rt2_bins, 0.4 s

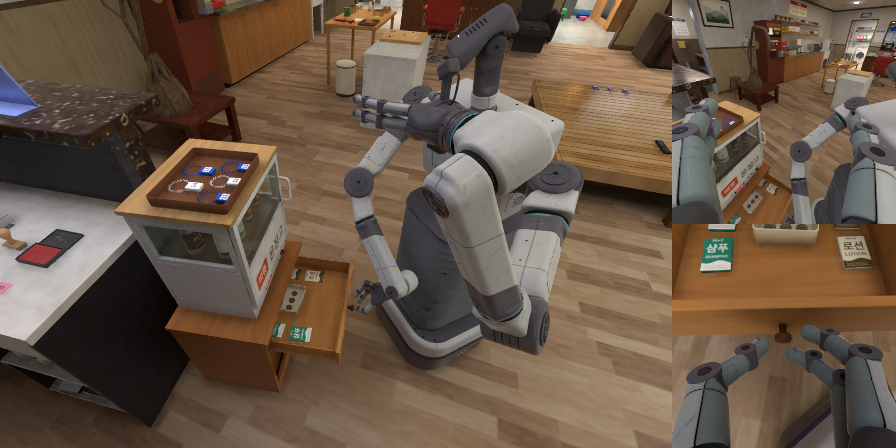R 437 -2 456, 53 -39 -75, -55 -83 5, 23, tips 0 -23 145, 12 25 146, -12 9 143. L 484 138 1311, -5 -99 -12, -100 5 -2, 126, tips 0 75 145, 12 -74 147, -12 -74 147. Camera 807 578 1526, -31 -66 -69, -91 42 0

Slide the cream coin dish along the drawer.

0 166 98 168 123 131 135 159 128 127 128 128 128 128 128 133 129 128 128 128 128 128 128 0 128 128 128 128 128 128 128 128 128
